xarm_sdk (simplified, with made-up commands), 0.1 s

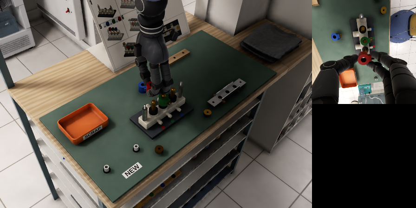R 738 23 162, -4 0 -100, -96 28 4, 25, tips 0 -26 176, 15 26 178, -15 17 178. Base. Camera 298 534 785, 44 -54 -72, -75 -66 4
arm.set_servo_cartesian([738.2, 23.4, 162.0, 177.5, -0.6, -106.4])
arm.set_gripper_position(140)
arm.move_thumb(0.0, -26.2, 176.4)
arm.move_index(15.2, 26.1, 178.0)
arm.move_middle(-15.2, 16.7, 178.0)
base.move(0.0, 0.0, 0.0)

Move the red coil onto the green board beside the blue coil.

arm.set_servo_cartesian([782.2, 18.8, 166.7, 177.4, -0.7, -106.4])
arm.set_gripper_position(57)
arm.move_thumb(0.0, -14.3, 172.5)
arm.move_index(15.2, 16.3, 175.2)
arm.move_middle(-15.2, 7.7, 174.0)
